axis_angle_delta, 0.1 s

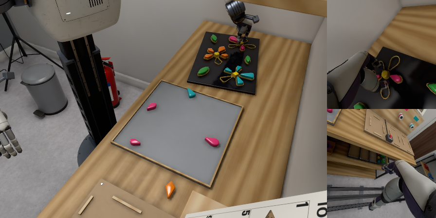R 190 -369 85, 0 0 -100, 100 0 0, 96, tips 15 -12 123, 21 106 124, 4 106 125, -13 107 122, -28 104 102. L 214 741 53, 0 -1 -100, 10 -99 1, 19, tips 15 -24 124, 15 -71 126, 7 -45 64, -10 -41 57, -22 -41 51. Base. Camera 876 -247 724, -56 40 -73, 60 80 -2

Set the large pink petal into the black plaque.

right position: 0.0 0.0 0.0
left position: 2.4 -3.5 1.1; rotation: 0.00 0.00 1.00 1.5; gripper: 2.4; thumb: 0.0 0.4 0.0; index: 0.0 -0.2 0.0; middle: 0.0 0.0 0.6; ring: 0.0 0.1 0.6; little: 0.0 0.2 0.4
base: 0.0 0.0 0.0
